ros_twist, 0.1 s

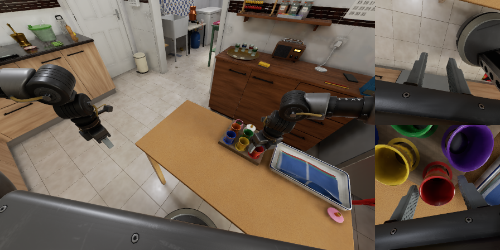R 494 -287 75, 0 0 -100, 29 -96 0, 66. L 367 403 167, 0 -1 -100, -49 -87 1, 34. Base. Camera 127 12 633, 64 10 -76, 15 -99 0

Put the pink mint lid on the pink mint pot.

right_twist: {linear: {x: -0.002, y: 0.008, z: 0.092}, angular: {x: 0.00, y: 0.00, z: 0.00}}
right_gripper: {position: 0.066}
left_twist: {linear: {x: 0.000, y: 0.000, z: 0.000}, angular: {x: 0.00, y: 0.00, z: 0.00}}
left_gripper: {position: 0.034}
cmd_vel: {linear: {x: 0.000, y: 0.000}, angular: {z: 0.00}}
